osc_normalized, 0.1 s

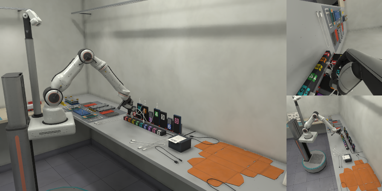R 706 229 914, 68 14 -72, -26 97 -6, 0, tips 24 55 155, 27 74 157, 10 62 98, -14 58 88, -30 56 79. Base. Camera 106 -1652 1538, 34 91 -24, 94 -35 -1

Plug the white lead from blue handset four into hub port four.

[0.074, 0.050, -0.031, -0.040, -0.103, 0.045, 1.00, 0.000, 0.000, 0.000, 0.000, 0.000, 0.000, 0.000, 0.000, 0.000, 0.000, 0.000, 0.000, 0.000, 0.000, 0.000, 0.000, 0.000, 0.000]
